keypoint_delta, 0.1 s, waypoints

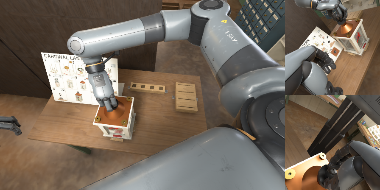R -126 466 270, 1 100 -1, 31 -1 -95, 27, tips 17 25 123, 25 63 124, 6 74 124, -13 40 67. L -433 425 110, 0 100 -1, -60 -1 -80, 45, tips 17 -16 123, 26 -77 125, 6 -77 125, -13 -40 66. Base. Head -23 57. Camera 1592, 0 84 54, 100 0 0

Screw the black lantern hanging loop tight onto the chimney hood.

R501499502523501494475500501t500501500i500499501m500500499r500500500 L500499500497500497504500503t500500500i501500500m500500500r500500500 B500500499 E503499
